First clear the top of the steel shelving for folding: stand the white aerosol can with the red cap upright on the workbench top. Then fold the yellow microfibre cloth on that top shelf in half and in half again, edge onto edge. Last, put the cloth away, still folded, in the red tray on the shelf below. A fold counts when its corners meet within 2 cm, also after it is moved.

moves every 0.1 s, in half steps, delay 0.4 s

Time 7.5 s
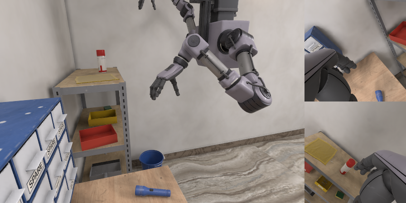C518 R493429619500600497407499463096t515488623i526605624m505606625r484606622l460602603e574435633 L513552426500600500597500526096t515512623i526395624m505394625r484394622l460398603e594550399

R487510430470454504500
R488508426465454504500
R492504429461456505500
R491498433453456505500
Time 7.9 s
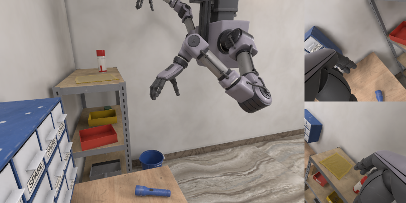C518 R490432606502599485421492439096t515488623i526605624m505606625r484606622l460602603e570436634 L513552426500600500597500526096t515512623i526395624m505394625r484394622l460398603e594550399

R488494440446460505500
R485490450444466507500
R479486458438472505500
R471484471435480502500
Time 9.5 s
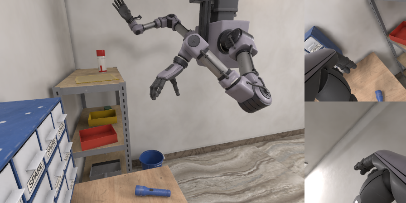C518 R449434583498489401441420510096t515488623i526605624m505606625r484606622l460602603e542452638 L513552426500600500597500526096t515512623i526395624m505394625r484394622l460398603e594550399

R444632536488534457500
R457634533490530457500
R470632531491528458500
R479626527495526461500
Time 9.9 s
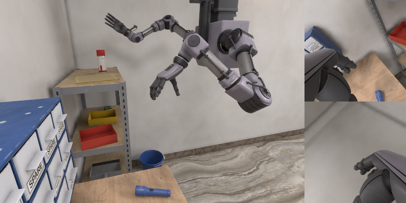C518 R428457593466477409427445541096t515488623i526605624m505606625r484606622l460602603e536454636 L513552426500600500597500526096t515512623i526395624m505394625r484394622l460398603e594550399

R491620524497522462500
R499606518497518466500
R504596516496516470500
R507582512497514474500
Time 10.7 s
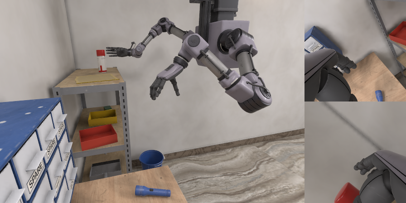C518 R418509605429498430430492571096t515488623i526605624m505606625r484606622l460602603e527459632 L513552426500600500597500526096t515512623i526395624m505394625r484394622l460398603e594550399

hold
R500500500501500498500
hold
hold
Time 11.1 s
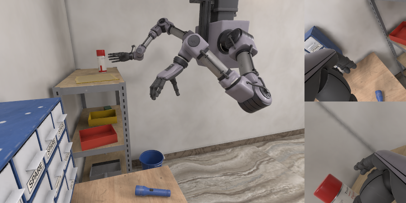C518 R420519607425506434433500575096t515488623i526605624m505606625r484606622l460602603e525460631 L513552426500600500597500526096t515512623i526395624m505394625r484394622l460398603e594550399

B502500500
B510500498
B524500494
B536500492
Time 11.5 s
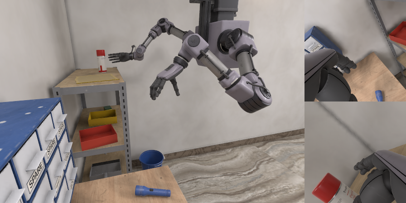C518 R420520607426507434434500575096t515488623i526605624m505606625r484606622l460602603e526460632 L513552426500600500597500526096t515512623i526395624m505394625r484394622l460398603e594550399

B536500492
B525500495
hold
hold
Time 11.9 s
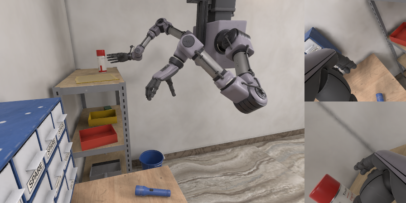C518 R414520607425507435434500575096t515488623i526605624m505606625r484606622l460602603e522460631 L506552425500600500597500524096t515512623i526395624m505394625r484394622l460398603e589550398

hold
hold
hold
hold
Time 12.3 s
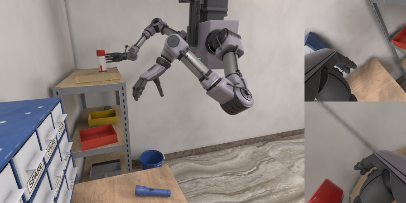C518 R406519607424507435435500576096t515488623i526605624m505606625r484606622l460602603e513460629 L495552424500600500597500523096t515512623i526395624m505394625r484394622l460398603e576550395

R498504499500496500500
R498508501500490500500
R495514503500482500500
R491518504500474500500
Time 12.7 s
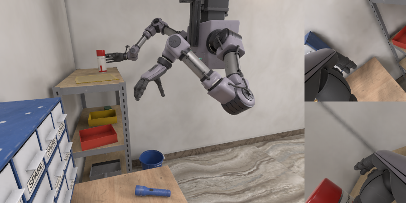C518 R407520607424507435435500576096t515488623i526605624m505606625r484606622l460602603e513460630 L496552424500600500597500523096t515512623i526395624m505394625r484394622l460398603e577550395

R489522503500470500500
R489524501500470500500
R487522494500472500500
R484520485500476500500
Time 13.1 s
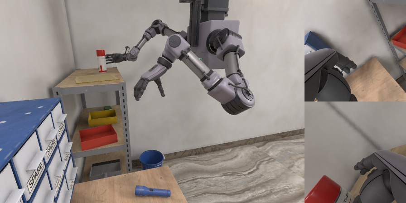C518 R406522607431507428428500569096t515488623i526605624m505606625r484606622l460602603e514463632 L496552424500600500597500523096t515512623i526395624m505394625r484394622l460398603e577550395

R477514466500486500500
R470510452500494500500
R467506442
R470504445t500502501i500499501m500498500r500498500l500499501
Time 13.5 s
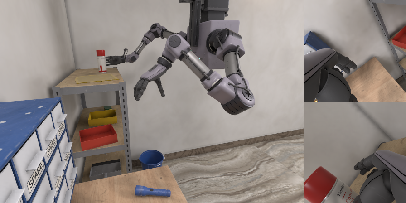C518 R404526606448507415415500552096t515488623i526605624m505606625r484606622l460602603e510470632 L496552424500600500597500523096t515512623i526395624m505394625r484394622l460398603e577550395

R475504451500500500500t500504501i500498501m500499500
R476502460t500512503i500494502m500497501r500498500l500498501
R483500472t500501500i500499500m500498500r500499500
R490500483
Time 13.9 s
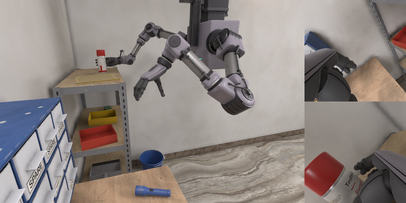C518 R398528595452507412412500548096t515488623i526605624m505606625r484606622l460602603e500470620 L496552424500600500597500523096t515512623i526395624m505394625r484394622l460398603e577550395

Rt500494498
Rt500497499
Rt500499500i500505499
Rt500507501m500497500r500497500
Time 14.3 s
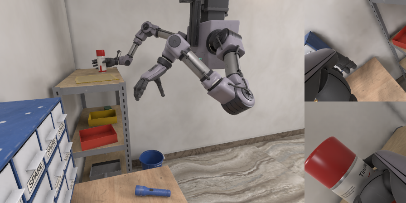C518 R394529588452507412412500548093t515494625i525600626m505603626r484604622l461600604e493469610 L496552424500600500597500523096t515512623i526395624m505394625r484394622l460398603e577550395

Rt500509501m500495500r500495500l500499501
Rt500507501m500495500
Rt500505500m500495500r500495500l500498501
Rt500504500m500495500r500495500l501496502
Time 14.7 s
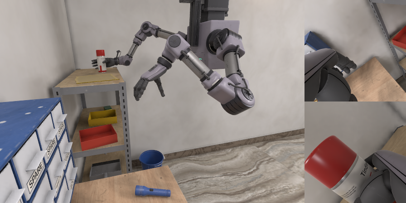C518 R394529587452507412412500548096t515490624i526601626m505603625r484604622l461600604e493469609 L496552424500600500597500523096t515512623i526395624m505394625r484394622l460398603e577550395

Rm500495500r500495500l501496502
Rt500504500m500495500r500495500l501496502
Rt500504500m500495500r500495500l501496502
Rt500504500m500495500r500495500l500501500
